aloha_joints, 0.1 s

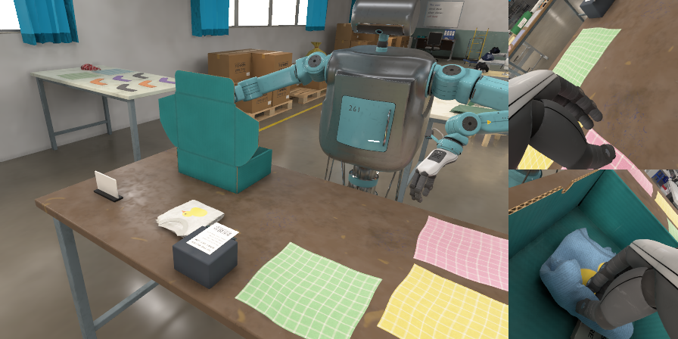R joints 41 63 -33 62 102 -90 -103, 420 -491 844, 0 -5 -100, 3 100 -5, 1, tips 18 40 123, 20 57 125, 4 54 124. L joints 68 80 -76 135 50 -55 46, 413 271 930, 0 0 -100, -94 33 0, 32, tips 15 -23 124, 21 -70 125, 4 -70 125. Torso joints 301. Base. Camera 1418 345 1395, -76 -50 -42, -56 83 3
[1.184, 1.391, -1.322, 2.358, 0.874, -0.953, 0.800, 0.33, 0.015, -0.023, 0.124, 0.021, -0.070, 0.125, 0.004, -0.070, 0.125, 0.715, 1.106, -0.574, 1.081, 1.788, -1.569, -1.792, 0.01, 0.018, 0.040, 0.123, 0.020, 0.057, 0.125, 0.004, 0.054, 0.124, 0.301, 0.000, 0.000, 0.000]

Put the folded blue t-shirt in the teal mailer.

[1.184, 1.390, -1.322, 2.358, 0.874, -0.953, 0.800, 0.34, 0.015, -0.023, 0.124, 0.021, -0.071, 0.125, 0.004, -0.070, 0.125, 0.714, 1.116, -0.586, 1.117, 1.754, -1.549, -1.755, 0.00, 0.018, 0.057, 0.116, 0.020, 0.043, 0.120, 0.004, 0.051, 0.122, 0.301, 0.000, 0.000, 0.000]
